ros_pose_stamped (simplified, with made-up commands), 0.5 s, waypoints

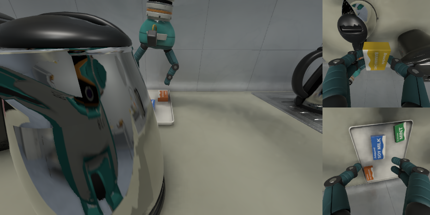R 574 24 120, 16 12 -98, 5 99 13, 69, tips 0 -43 145, 12 42 147, -12 43 146. L 339 151 317, 32 0 -95, 3 100 1, 47, tips 0 32 145, 12 -32 146, -12 -32 146. Base. Head 0 27. Camera 200 0 214, 89 0 -46, 0 -100 0
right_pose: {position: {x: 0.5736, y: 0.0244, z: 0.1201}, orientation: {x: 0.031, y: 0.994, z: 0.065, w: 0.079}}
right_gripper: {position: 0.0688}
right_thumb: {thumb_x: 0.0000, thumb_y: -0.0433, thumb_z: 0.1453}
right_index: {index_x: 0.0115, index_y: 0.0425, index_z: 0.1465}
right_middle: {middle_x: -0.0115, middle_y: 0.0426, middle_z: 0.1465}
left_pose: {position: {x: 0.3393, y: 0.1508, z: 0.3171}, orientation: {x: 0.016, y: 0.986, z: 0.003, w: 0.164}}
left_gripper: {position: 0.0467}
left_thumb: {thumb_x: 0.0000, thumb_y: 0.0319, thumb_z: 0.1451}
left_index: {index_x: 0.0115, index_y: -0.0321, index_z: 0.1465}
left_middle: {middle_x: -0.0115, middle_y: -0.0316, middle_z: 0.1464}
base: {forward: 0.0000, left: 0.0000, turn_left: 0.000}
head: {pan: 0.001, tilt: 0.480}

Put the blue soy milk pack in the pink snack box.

right_pose: {position: {x: 0.5761, y: 0.0349, z: 0.1106}, orientation: {x: 0.031, y: 0.994, z: 0.069, w: 0.081}}
right_gripper: {position: 0.0682}
right_thumb: {thumb_x: 0.0000, thumb_y: -0.0437, thumb_z: 0.1453}
right_index: {index_x: 0.0115, index_y: 0.0421, index_z: 0.1465}
right_middle: {middle_x: -0.0115, middle_y: 0.0428, middle_z: 0.1464}
left_pose: {position: {x: 0.3208, y: 0.1501, z: 0.3172}, orientation: {x: 0.002, y: 0.987, z: 0.005, w: 0.158}}
left_gripper: {position: 0.0321}
left_thumb: {thumb_x: 0.0000, thumb_y: 0.0191, thumb_z: 0.1424}
left_index: {index_x: 0.0115, index_y: -0.0209, index_z: 0.1445}
left_middle: {middle_x: -0.0115, middle_y: -0.0213, middle_z: 0.1444}
